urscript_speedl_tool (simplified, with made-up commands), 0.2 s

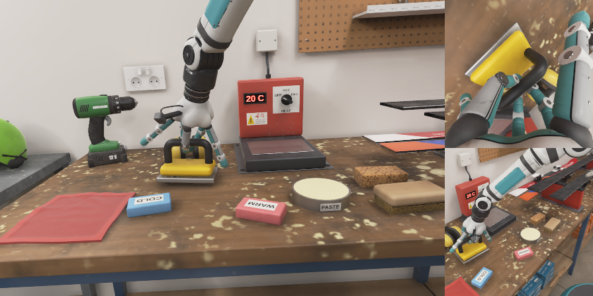R -104 200 718, -26 91 33, 17 -30 94, 0, tips 0 -5 145, 105 -35 136, 6 6 146, -6 4 146, -105 -35 136. Camera 288, -2 28 96, 100 6 0

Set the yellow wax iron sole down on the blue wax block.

speedl(in_tool([0.043, 0.009, -0.117, 0.00, 0.04, -0.06]), a=5)
rq_move(224)
set_thumb([0.000, 0.025, -0.029])
set_index([-0.008, 0.003, 0.006])
set_middle([-0.018, -0.025, -0.030])
set_ring([0.017, -0.026, -0.031])
set_little([0.008, 0.003, 0.006])
